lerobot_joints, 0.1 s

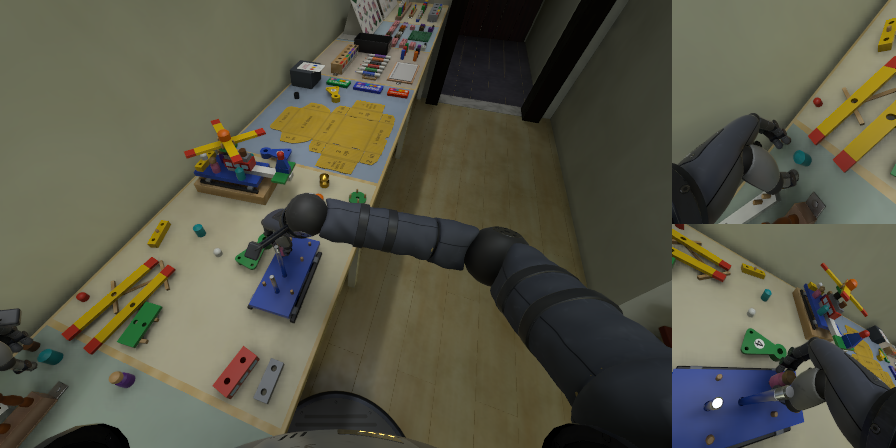R joints 59 8 -80 93 36 -67 41, 489 129 76, 0 -1 -100, 73 68 -1, 18, tips 16 31 124, 23 63 125, 6 64 125, -10 43 57, -22 42 52. L joints 68 119 -111 123 25 -40 93, 252 584 69, 1 0 -100, -65 -76 0, 41, tips 14 -19 125, 24 -75 126, 6 -75 125, -10 -40 66, -21 -39 60. Torso joints 676. Base. Head 0 52. Camera 125 0 621, 62 0 -78, 0 -100 0
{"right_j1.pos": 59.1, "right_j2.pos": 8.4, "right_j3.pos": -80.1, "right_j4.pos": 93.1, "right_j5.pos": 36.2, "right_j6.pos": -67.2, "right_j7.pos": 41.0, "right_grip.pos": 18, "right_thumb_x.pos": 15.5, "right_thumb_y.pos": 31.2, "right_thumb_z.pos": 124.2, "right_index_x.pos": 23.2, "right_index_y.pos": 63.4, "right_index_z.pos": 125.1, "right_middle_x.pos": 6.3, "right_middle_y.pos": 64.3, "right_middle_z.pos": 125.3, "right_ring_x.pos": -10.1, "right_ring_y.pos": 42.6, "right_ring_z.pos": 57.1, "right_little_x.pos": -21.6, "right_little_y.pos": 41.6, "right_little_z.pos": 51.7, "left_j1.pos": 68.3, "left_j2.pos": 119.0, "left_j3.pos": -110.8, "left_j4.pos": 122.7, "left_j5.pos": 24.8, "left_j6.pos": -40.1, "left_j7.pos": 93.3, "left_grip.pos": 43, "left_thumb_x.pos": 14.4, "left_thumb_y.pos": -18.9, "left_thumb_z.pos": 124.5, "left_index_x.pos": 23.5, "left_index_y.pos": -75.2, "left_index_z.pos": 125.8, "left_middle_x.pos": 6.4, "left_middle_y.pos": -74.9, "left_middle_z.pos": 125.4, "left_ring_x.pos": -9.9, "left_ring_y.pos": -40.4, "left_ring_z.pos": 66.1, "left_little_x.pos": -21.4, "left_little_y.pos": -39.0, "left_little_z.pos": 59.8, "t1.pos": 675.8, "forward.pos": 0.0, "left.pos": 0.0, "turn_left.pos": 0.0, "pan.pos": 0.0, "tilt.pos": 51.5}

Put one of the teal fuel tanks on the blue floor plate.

{"right_j1.pos": 59.1, "right_j2.pos": 8.5, "right_j3.pos": -80.1, "right_j4.pos": 93.2, "right_j5.pos": 36.2, "right_j6.pos": -67.2, "right_j7.pos": 41.1, "right_grip.pos": 3, "right_thumb_x.pos": 15.5, "right_thumb_y.pos": 37.7, "right_thumb_z.pos": 122.2, "right_index_x.pos": 23.3, "right_index_y.pos": 59.8, "right_index_z.pos": 124.1, "right_middle_x.pos": 6.3, "right_middle_y.pos": 60.8, "right_middle_z.pos": 124.2, "right_ring_x.pos": -10.2, "right_ring_y.pos": 42.8, "right_ring_z.pos": 56.7, "right_little_x.pos": -21.5, "right_little_y.pos": 41.7, "right_little_z.pos": 51.0, "left_j1.pos": 68.4, "left_j2.pos": 118.5, "left_j3.pos": -111.4, "left_j4.pos": 122.4, "left_j5.pos": 24.3, "left_j6.pos": -40.5, "left_j7.pos": 93.8, "left_grip.pos": 43, "left_thumb_x.pos": 14.6, "left_thumb_y.pos": -18.5, "left_thumb_z.pos": 124.5, "left_index_x.pos": 23.6, "left_index_y.pos": -75.4, "left_index_z.pos": 125.9, "left_middle_x.pos": 6.3, "left_middle_y.pos": -75.1, "left_middle_z.pos": 125.4, "left_ring_x.pos": -9.9, "left_ring_y.pos": -40.4, "left_ring_z.pos": 66.1, "left_little_x.pos": -21.2, "left_little_y.pos": -39.0, "left_little_z.pos": 59.9, "t1.pos": 675.8, "forward.pos": 0.0, "left.pos": 0.0, "turn_left.pos": 0.0, "pan.pos": -0.1, "tilt.pos": 51.3}
